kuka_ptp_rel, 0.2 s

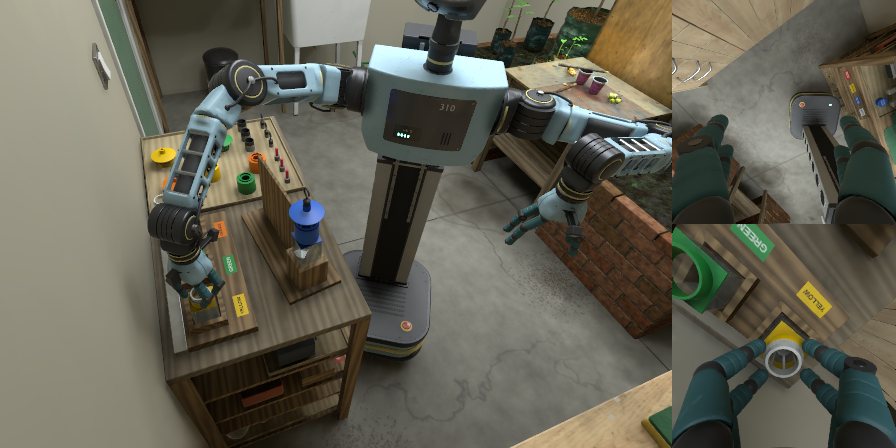R joints -62 141 22 62 -43 63 102, 557 -433 944, 0 0 -100, 26 96 0, 36, tips 19 -26 131, 19 26 131, -19 26 131, -19 -26 131. L joints 90 80 -72 133 -77 103 -35, 340 277 1069, 0 0 -100, 0 -100 0, 112, tips 19 66 131, 19 -66 131, -19 -66 131, -19 66 131. Torso joints 718. Base. Camera 984 -88 1708, -67 -9 -74, -19 98 5

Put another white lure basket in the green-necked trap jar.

R: PTP_REL {A1 3.04, A2 -0.60, A3 -0.81, A4 1.15, A5 -0.25, A6 1.74, A7 0.48}
R: GRIP(38.7)
R: SET_thumb({thumb_x 0.0, thumb_y -2.2, thumb_z -0.1})
R: SET_index({index_x 0.0, index_y 2.0, index_z -0.4})
R: SET_middle({middle_x 0.0, middle_y 2.1, middle_z -0.4})
R: SET_ring({ring_x 0.0, ring_y -2.3, ring_z -0.2})
L: PTP_REL {A1 0.01, A2 0.04, A3 0.01, A4 0.05, A5 0.02, A6 0.00, A7 0.01}
